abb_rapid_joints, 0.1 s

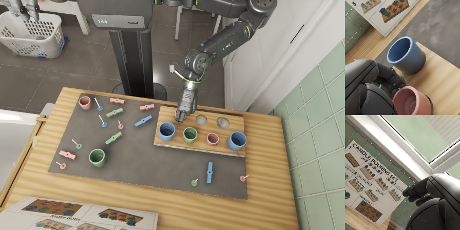R joints 162 5 -126 72 123 -81 62, 492 -25 508, 10 -6 -99, 97 -23 11, 81, tips 13 -10 103, 18 89 104, 3 90 105, -11 90 102, -24 88 86. L joints 97 73 -111 129 52 -53 55, 458 241 68, 0 0 -100, -97 26 0, 36, tips 13 -15 104, 20 -64 105, 5 -62 105, -8 -36 47, -18 -35 43. Torso joints 705. Base. Camera 822 157 713, -48 7 -87, 3 100 6
T_ROB_R: MoveAbsJ [161.7,4.8,-125.7,71.6,123.1,-81.0,61.6], vmax, fine, tool0;
T_ROB_R: g_MoveTo 80.6;
T_ROB_R: Set_thumb [12.6,-10.3,103.3];
T_ROB_R: Set_index [17.7,89.0,104.3];
T_ROB_R: Set_middle [3.3,89.5,105.3];
T_ROB_R: Set_ring [-10.5,89.9,102.2];
T_ROB_R: Set_little [-23.7,87.9,85.7];
T_ROB_L: MoveAbsJ [97.4,73.5,-111.0,129.5,52.2,-52.7,54.8], vmax, fine, tool0;
T_ROB_L: g_MoveTo 36.0;
T_ROB_L: Set_thumb [12.6,-14.7,104.4];
T_ROB_L: Set_index [19.9,-64.1,105.2];
T_ROB_L: Set_middle [5.1,-62.4,105.2];
T_ROB_L: Set_ring [-8.4,-35.7,47.3];
T_ROB_L: Set_little [-18.4,-34.8,42.6];
Set_torso [705.4];
Set_base [0.0,0.0,0.0];

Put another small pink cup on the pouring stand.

T_ROB_R: MoveAbsJ [161.7,4.9,-125.7,71.7,123.1,-80.9,61.6], vmax, fine, tool0;
T_ROB_L: MoveAbsJ [96.1,72.8,-112.2,128.9,49.7,-51.4,56.4], vmax, fine, tool0;
T_ROB_L: g_MoveTo 21.1;
T_ROB_L: Set_thumb [14.9,-47.0,94.3];
T_ROB_L: Set_index [17.7,-45.6,100.4];
T_ROB_L: Set_middle [5.2,-45.5,99.8];
T_ROB_L: Set_ring [-8.5,-35.4,47.0];
T_ROB_L: Set_little [-18.1,-34.8,42.2];
Set_base [0.0,0.2,0.0];
